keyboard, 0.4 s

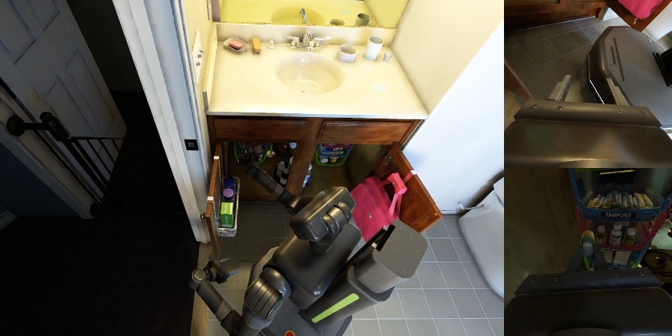R -1 1223 1027, -24 28 93, 97 0 25, 21. L -45 1353 391, 71 54 44, 65 -29 -70, 65. Camera 1664, 3 81 59, 100 -4 0

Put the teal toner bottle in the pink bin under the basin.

R> a9 f4 w35 k1 e4 x6
